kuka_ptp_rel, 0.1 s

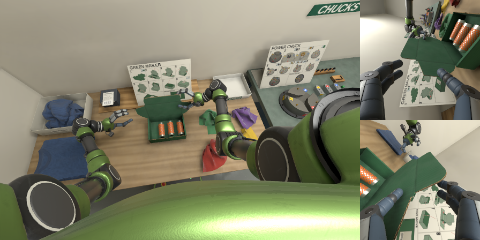R joints 13 15 71 46 -103 -68, 566 -114 1035, 29 95 -13, 50 -3 86, 70, tips 0 -44 145, 12 43 146, -12 43 147. L joints 27 11 71 47 -97 -100, 524 206 1021, 26 -96 -3, -9 0 -100, 70, tips 0 44 145, 12 -43 147, -12 -43 147. Torso joints 801. Base. Camera 91 -12 1785, 41 -9 -91, -21 -98 0

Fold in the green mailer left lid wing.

R: PTP_REL {A1 0.15, A2 -1.54, A3 1.89, A4 0.18, A5 2.37, A6 -2.57}
R: GRIP(70.5)
L: PTP_REL {A1 -1.52, A2 2.89, A3 -5.36, A4 0.41, A5 2.79, A6 -0.82}
L: GRIP(70.2)
